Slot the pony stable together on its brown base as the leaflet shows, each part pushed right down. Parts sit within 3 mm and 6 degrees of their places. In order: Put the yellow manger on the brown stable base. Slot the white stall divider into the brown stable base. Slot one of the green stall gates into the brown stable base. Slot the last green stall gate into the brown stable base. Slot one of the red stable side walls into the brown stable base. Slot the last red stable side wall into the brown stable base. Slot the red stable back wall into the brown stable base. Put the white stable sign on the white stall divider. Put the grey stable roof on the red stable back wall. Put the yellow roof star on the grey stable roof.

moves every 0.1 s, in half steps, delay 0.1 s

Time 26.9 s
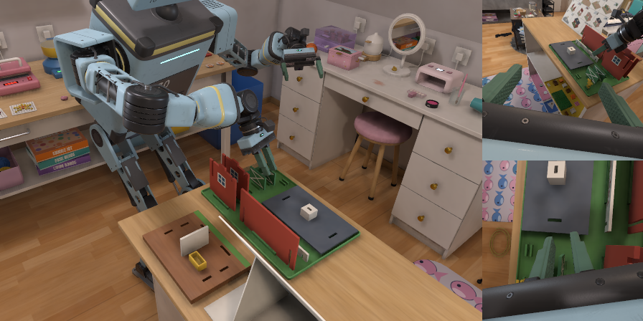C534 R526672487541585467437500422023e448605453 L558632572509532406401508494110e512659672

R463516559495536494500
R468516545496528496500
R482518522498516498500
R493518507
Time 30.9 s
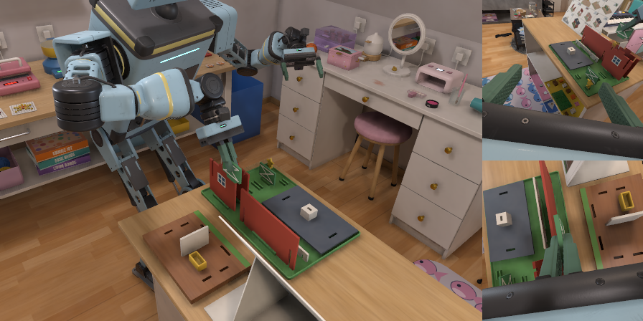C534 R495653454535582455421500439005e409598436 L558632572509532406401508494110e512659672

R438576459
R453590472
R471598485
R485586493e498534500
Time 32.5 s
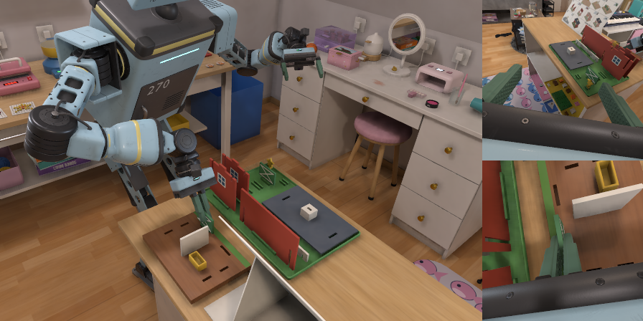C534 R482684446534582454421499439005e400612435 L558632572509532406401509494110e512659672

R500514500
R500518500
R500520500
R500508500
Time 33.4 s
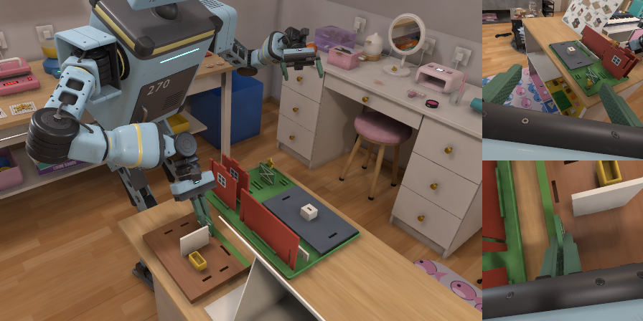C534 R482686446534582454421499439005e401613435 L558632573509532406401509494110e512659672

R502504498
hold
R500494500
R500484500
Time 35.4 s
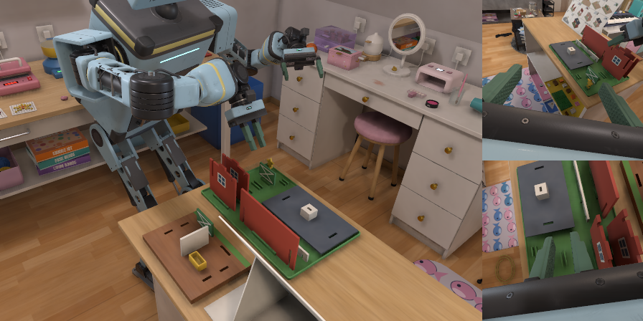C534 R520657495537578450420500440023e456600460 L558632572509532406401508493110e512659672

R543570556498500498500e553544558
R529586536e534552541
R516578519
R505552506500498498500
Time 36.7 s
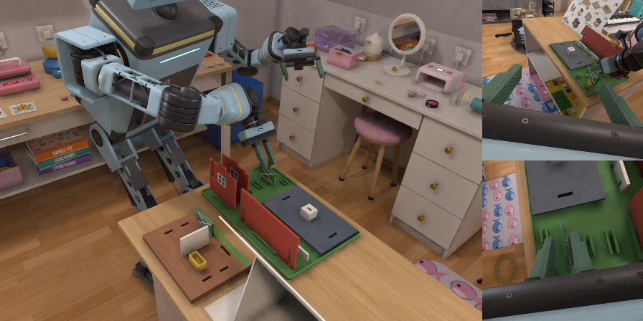C534 R527681503538577448420499440023e465615471 L558632572509532406401509494110e512659672

R500536500500500500500
R500524500
R500512500
hold
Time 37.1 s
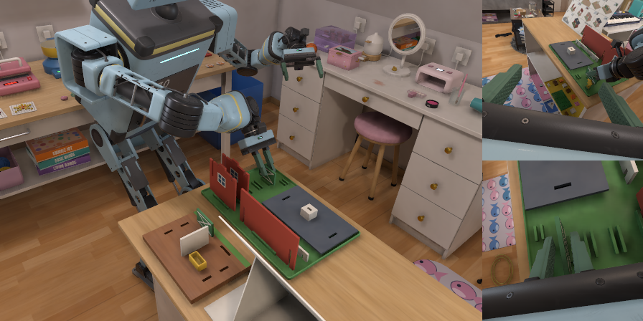C534 R527687503538577448420499440023e466618472 L558632572509532406401509494110e512659672

hold
hold
R500500500500500500477
hold
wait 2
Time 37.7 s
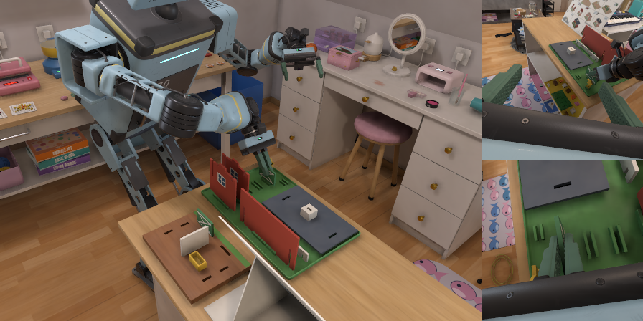C534 R527687503538577448420500440005e466618472 L558632572509532406401509494110e512659672

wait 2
R500494500
R500486500
R507472483
R518458452e486464473
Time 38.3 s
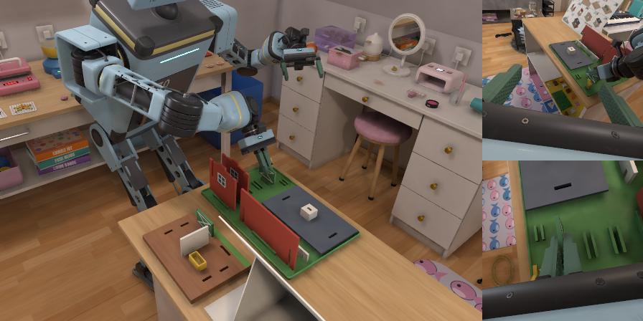C534 R527686503538577448420499440005e465617472 L558632572509532406401509494110e512659672

R523454424e474458460
R522456408
R515456402
R507454403
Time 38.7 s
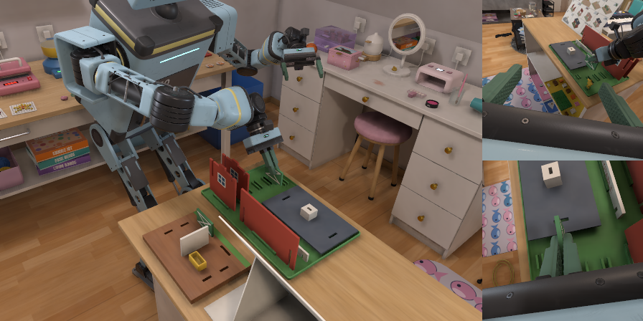C534 R532675486538577448420499440005e458608461 L558632572509532406401509494110e512659672

R499450404500498498500
R492450406
R482448407e444464457
R472448408e440464459
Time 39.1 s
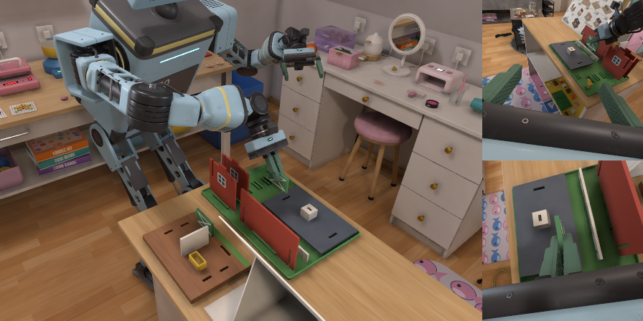C534 R531664465539577449421500439005e446601451 L558632572509532406401509494110e512659672

R462452411e430470458
R454458414
R442466417
R433476422
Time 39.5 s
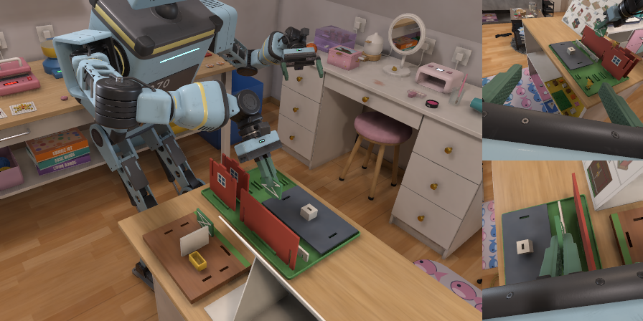C534 R522654445539577449421500439005e429596442 L558632572509532406401509494110e512659672

R425496428e413500470
R422520437e409506474
R427548450e424522481
R439572465e443534487
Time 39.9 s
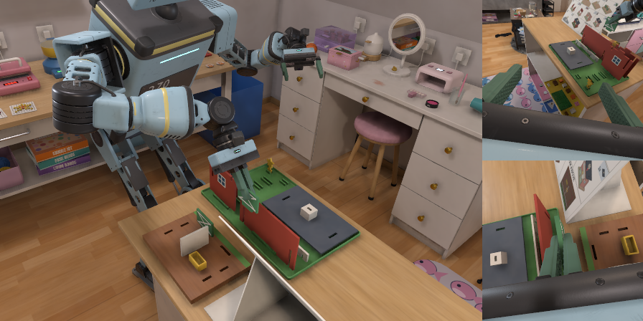C534 R505655431539576449421500439005e410598436 L558632572509532406401509494110e512659672

R454592478e461540491
R473598486e488544497
R486586495e502540500
R496554498500498500500e502522500
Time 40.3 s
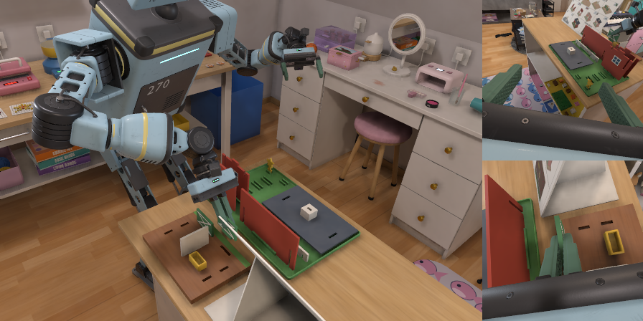C534 R496675426539577449420500439005e406607435 L558632572509532406401509494110e512659672

R498526500
hold
hold
hold
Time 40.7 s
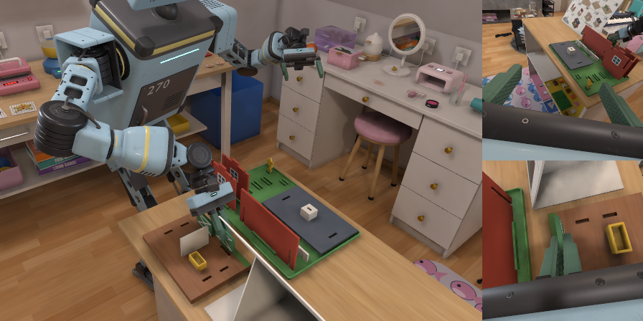C534 R496680426539577450421500439005e406609435 L558632572509532406401509494110e512659672

R502508500500502502500
R504516498
R504518498
R502516500
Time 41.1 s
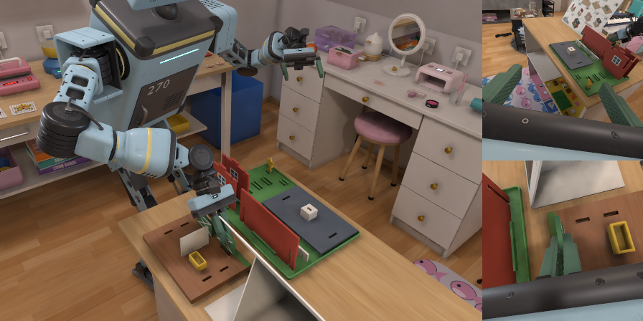C534 R497683426538577449420500439005e408610436 L558632572509532406401509494110e512659672

R500514500
R500514500
R500520500
R500524500
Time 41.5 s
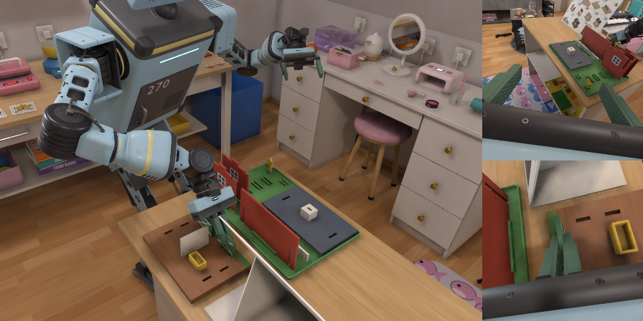C534 R497684426539577449421499439005e408611436 L558632573509532406401509494110e512659672

hold
hold
R500514500
R500502500
R502484498
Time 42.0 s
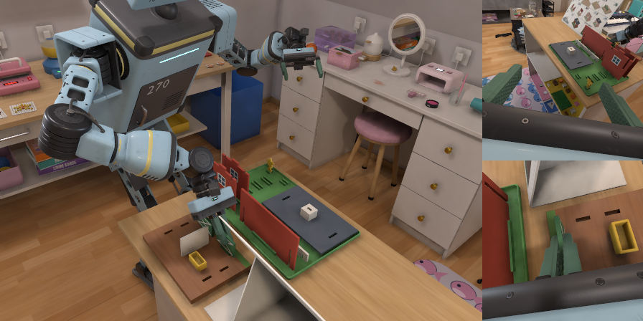C534 R496685426538577449421499439005e408611436 L558632572509532406401508493110e512659672

R500472500
R500482500
hold
R500500500
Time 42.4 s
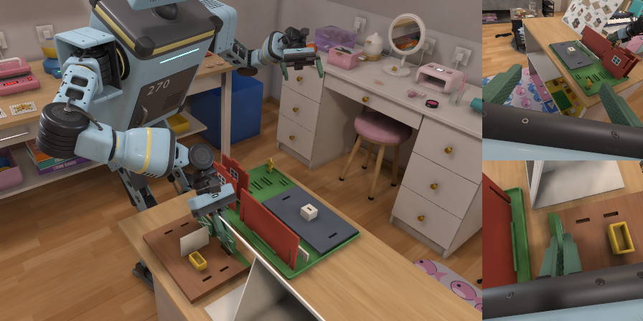C534 R497681426538577449421500439005e407610436 L558632573509532406401509494110e512659672

hold
R500500500
R500506500498500500500
R500512500
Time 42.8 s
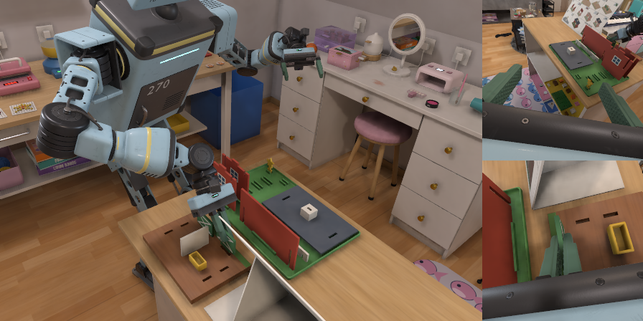C534 R497682426538577449420499439005e407610436 L558632572509532406401509494110e512659672

R500514500
R500514500
R500514500e508498501
R500514500e508498501
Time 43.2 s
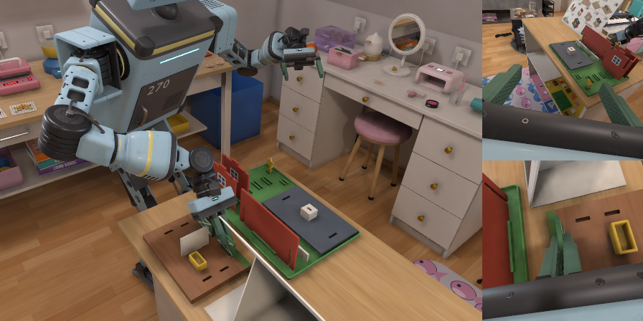C534 R497684426538577448420499439005e408611436 L558632572509532406401509494110e512659672

R502514498e506506501
R500512500
R500508500
hold
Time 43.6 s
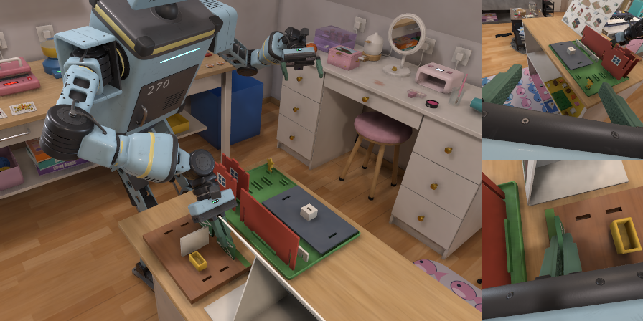C534 R497686426538577449420499439005e409612436 L558632573509532406401509494110e512659672

hold
R500508500500500500518
hold
hold
hold
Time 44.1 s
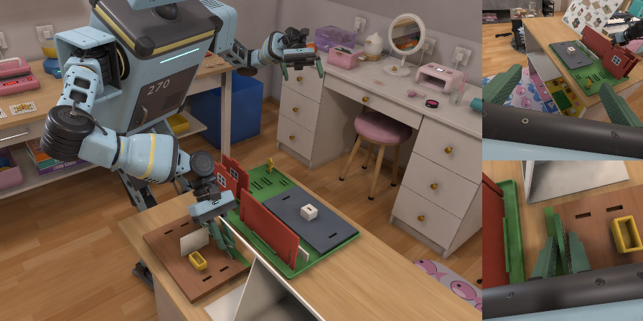C534 R497687426538577449420499439023e409612436 L558632572509532406401508493110e512659672

R500492500
R500484500
R502462502
R505432506
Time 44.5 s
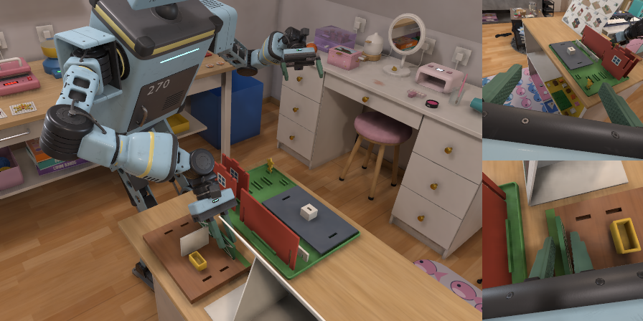C534 R497683426538577448421499439023e408610436 L558632572509532406401509494110e512659672

R514414521e502458500
R524414542e522458504
R526426564e535466507
R519442583e539472509
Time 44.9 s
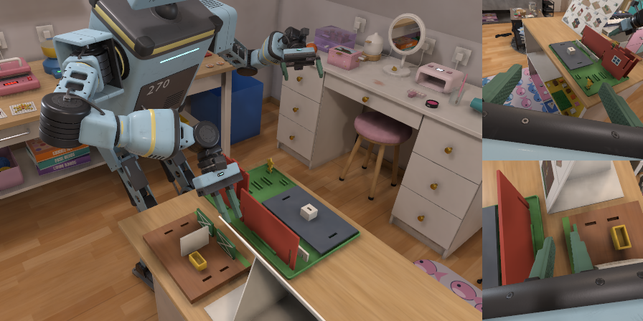C534 R501665435538577448421499439023e411602436 L558632572509532406401508493110e512659672

R506456594e541478510
R495464599502500498500e539476513
R483474600
R475478599
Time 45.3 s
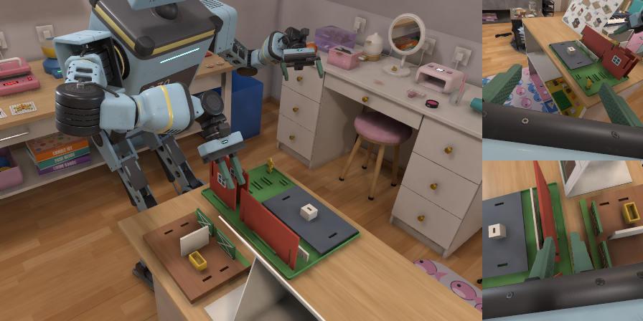C534 R501657453539577449421500439023e418598438 L558632572509532406401508494110e512659672

R468488597
R462498596e550494520
R468508573
R483516536
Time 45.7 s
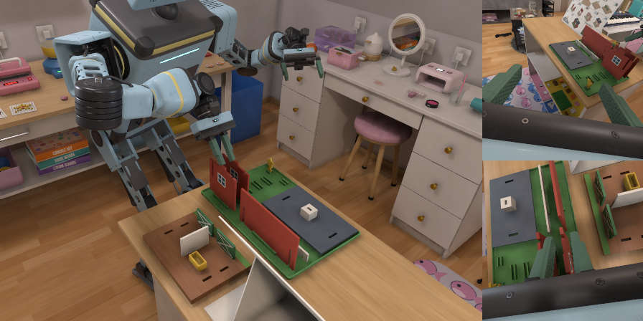C534 R493655476539576449421500439023e429596442 L558632573509532406401509494110e512659672

R495518510
hold
R500502500
hold
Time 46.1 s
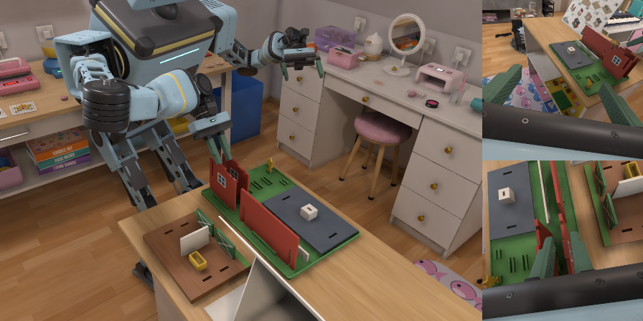C534 R492657477539577449421500439023e430598442 L558632572509532406401509494110e512659672

hold
R500512500500502502500
R502526500
R502544500
R500554500
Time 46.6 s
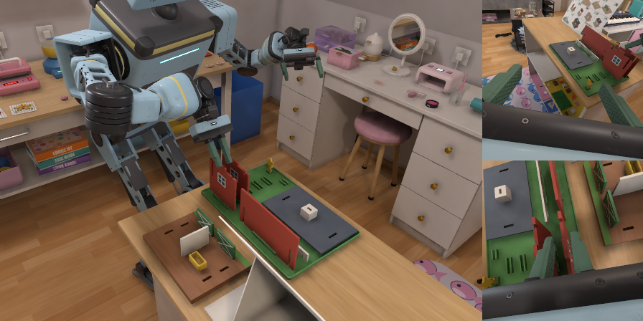C534 R493663477538577449420499440023e432601443 L558632572509532406401509494110e512659672

R500546498e506524501
R500532500e506514503
R500516502
hold
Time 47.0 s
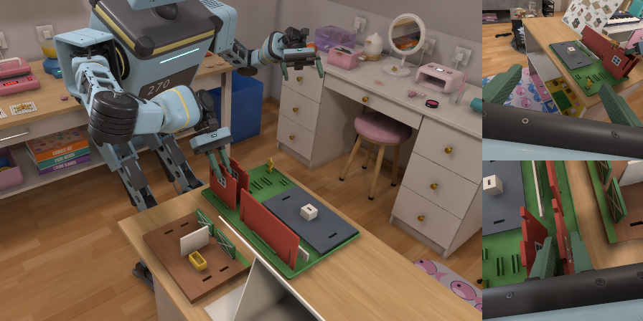C534 R493670477538577449420499440023e433605443 L558632572509532406401509494110e512658672

hold
hold
R500498500500500500477
hold
hold
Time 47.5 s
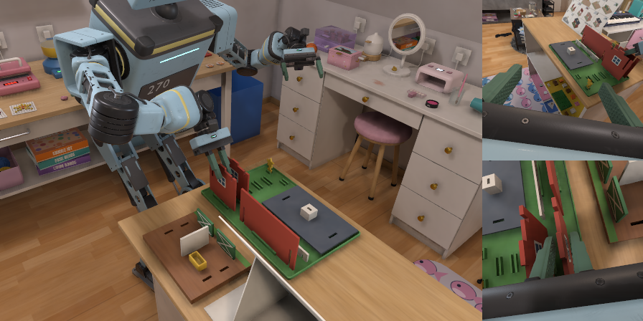C534 R492670477538577449420499440008e433605443 L558632572509532406401509494110e512659672

hold
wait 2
R500496500
R500486500
R504460502500496500500
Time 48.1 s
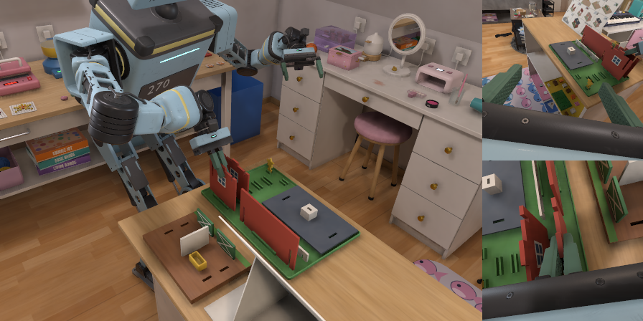C534 R492670477538577449420499440006e433605443 L558632572509532406401509494110e512659672

R510426505500488500500
R512404503500478500500e467438491
R510396495500472500500e447432489 Le502502500
R507402485500468500500e428448482
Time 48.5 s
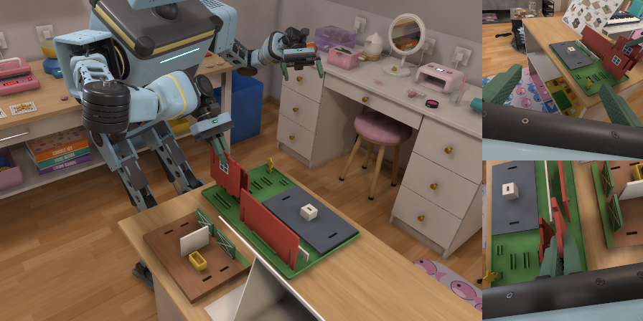C534 R494656478542577452426499433006e429596442 L558632572509532406401508494110e512659672

R502416474502466500500e414466482
R495438468502464500500e408486482
R493450466500462498500e406498484
R489462467500464498500e413506490
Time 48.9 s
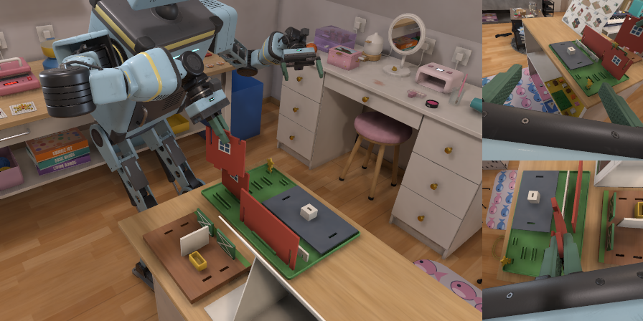C534 R494636472554577468449500414006e406588438 L558632572509532406401508494110e512659672

R485470467500464500500e415508493
R481478468500462500500
R479482468500462500500
R475488468498464500500
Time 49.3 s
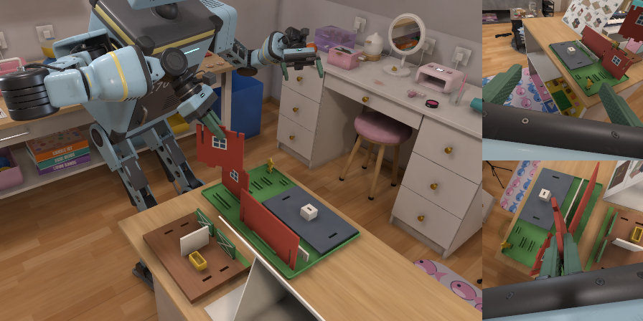C534 R491630465562577484475501403006e388591437 L558632572509532406401509494110e512659672

R473490470498464500500
R469496471500462500500
R465500471500462500500
R461504471500464500500
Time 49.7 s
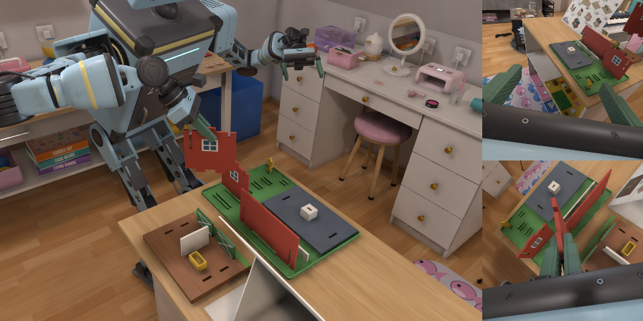C534 R485628459563577500499500400006e377595438 L558632573509532406401508494110e512659672

R459510469500464500500
R457520470500462500500
R453528470500462500500
R451546472498462500500
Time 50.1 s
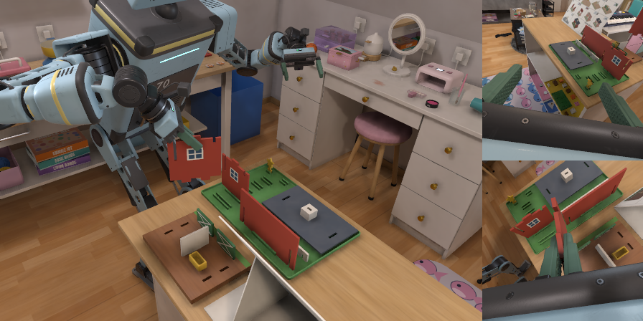C534 R475631452561577520531501405006e365601441 L558632572509532406401509494110e512659672

R454568476498464500500
R459586486498466502500
R466598497498470502500
R478594504500478500500
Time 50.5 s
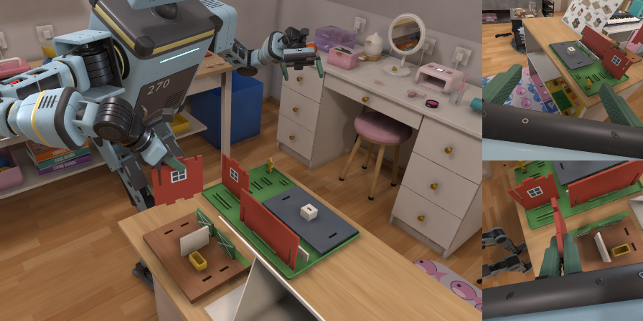C534 R465647448553577535555501416006e361606443 L558632572509532406401509494110e512659672

R490576503500490500500
R496556502
R500536502
R500520500
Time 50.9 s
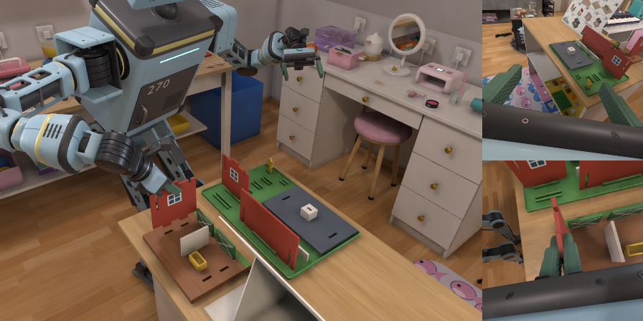C534 R463663449550577539560501420006e362608443 L558632572509532406401509494110e512659672

hold
hold
hold
R502506502
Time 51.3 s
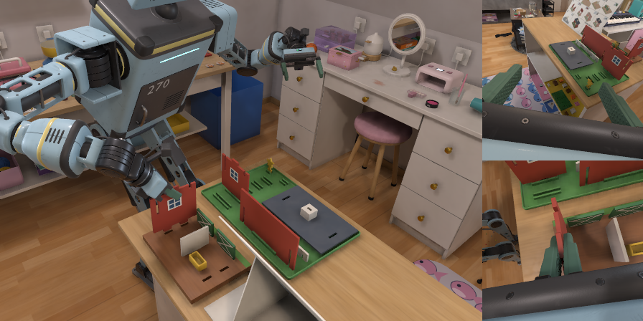C534 R463664449550577539560501420006e362608443 L558632572509532406401509494110e512659672

R504512502500498498500
R502514502
R500514500
R500514500e504492496
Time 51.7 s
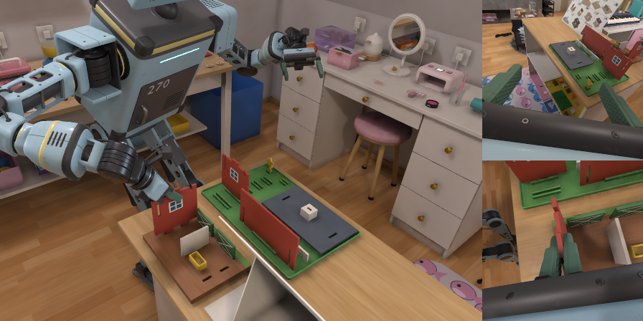C534 R464667449550577539561500421006e362609443 L558632572509532406401509494110e512659672

R500514500e506492497
R500510500e502502500
R500512500
hold
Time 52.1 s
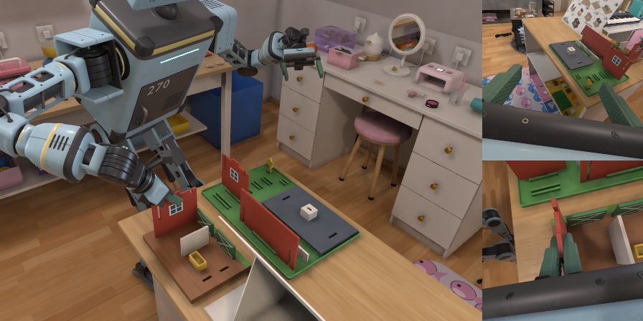C534 R463669449551577540561500421006e363608442 L558632572509532406401509494110e512659672

hold
hold
R500508500500500502517
hold
hold
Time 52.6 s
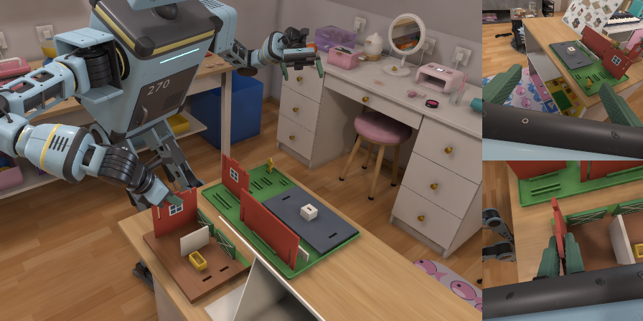C534 R463670449550577540561501421023e363609442 L558632572509532406401508494110e512659672

hold
R500494500
R500484500
R502466502500504500500
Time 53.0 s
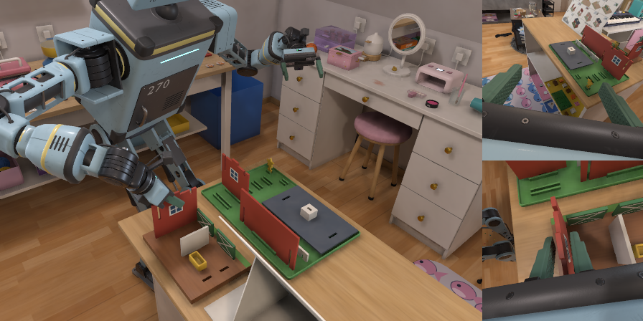C534 R464669449550577540561501421023e363608442 L558632572509532406401509494110e512659672

R506442503500512500500
R517434511500520500500
R534442519500528500500
R542456524500534500500
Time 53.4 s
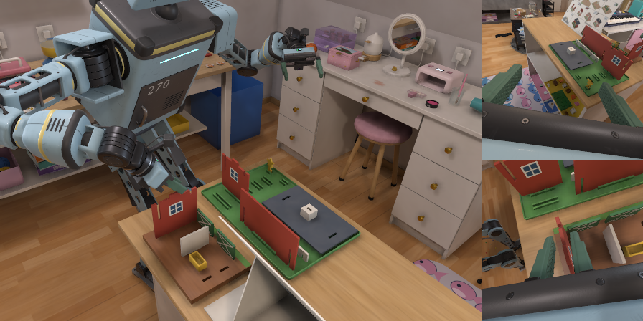C534 R468656451555577532549501413023e362606443 L558632572509532406401509494110e512659672

R546466526500536500500
R547474528500536500500
R547480528500536500500
R547484528500536498500
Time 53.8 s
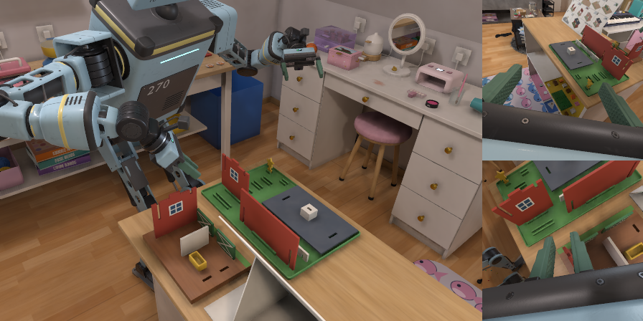C534 R477651457561578517527500404023e366605441 L558632572509532406401509494110e512659672

R545488528502536500500e553480483
R543490528502536500500
R545492528500536500500
R543494528500536502500
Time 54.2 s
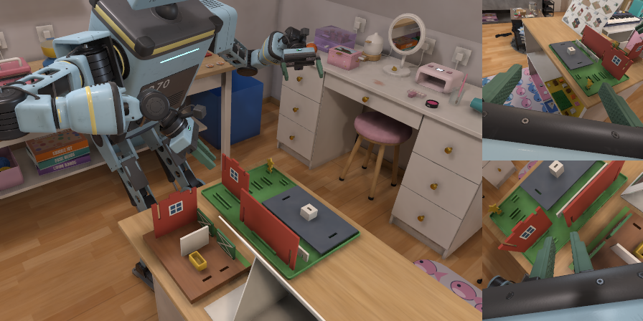C534 R488648463563577498497500400023e382600437 L558632572509532406401509493110e512659672

R543496528502536500500
R543498530502536500500
R541500531500536500500e599484503
R541502531500536500500e599480509
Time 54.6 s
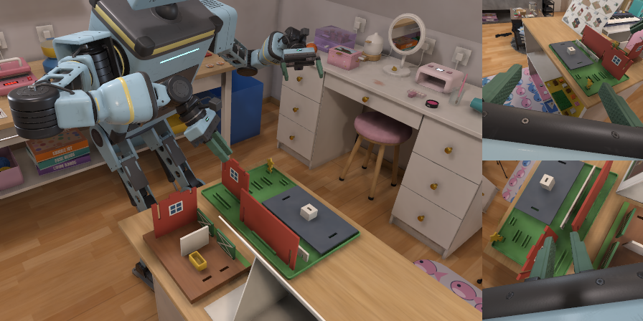C534 R497647470560578481470500405023e402598436 L558632572509532406401509493110e512659672

R541502532500536500500e604488517
R537506535500536500500e604498523
R535510535500536500500e601498529 Le500498504
R527514538500536500500e598500538
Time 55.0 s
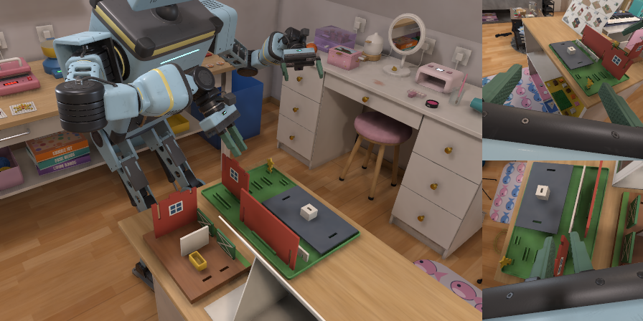C534 R506649477552578466445500417023e425596440 L558632572509532406401508494110e512659672

R514522541500536500500e588506538
R489532535502536502500e567518532
R464526521500536500500e542516522
R461524510500528500500e519514508
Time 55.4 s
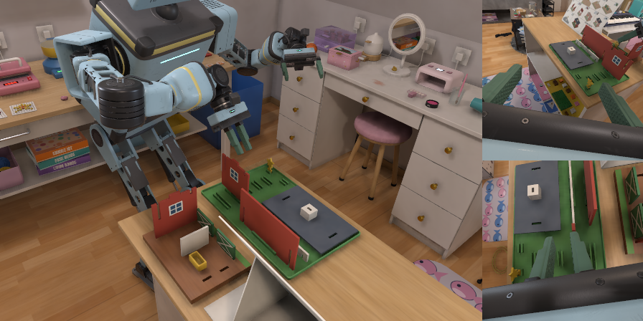C534 R504654484541578452424500435023e439598447 L558632572509532406401508494110e512658672

R478526504500514500500e508514501
R494520501
hold
hold
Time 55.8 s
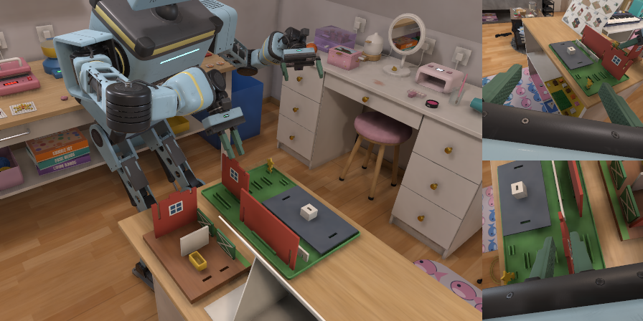C534 R501658484538578450420500440023e441601448 L558632572509532406401508494110e512658672

hold
R502512498
R502526496500500502500
R502542498
